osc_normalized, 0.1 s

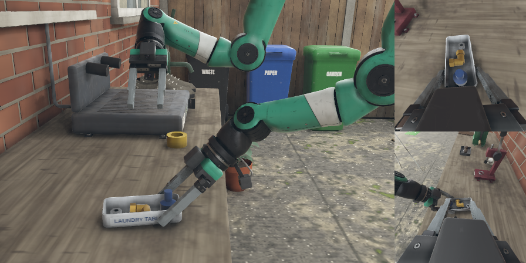R 360 -171 210, 32 73 -61, 92 -40 0, 48. L 361 -75 19, 69 -20 -70, -27 -96 0, 80. Base. Camera 589 563 394, -41 -86 -31, -91 42 1

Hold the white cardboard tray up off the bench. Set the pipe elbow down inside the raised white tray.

[0.000, 0.000, 0.000, 0.000, 0.000, 0.000, -0.20, -0.007, 0.004, 0.013, -0.003, -0.006, 0.000, -1.00, 0.000, 0.000, 0.000]
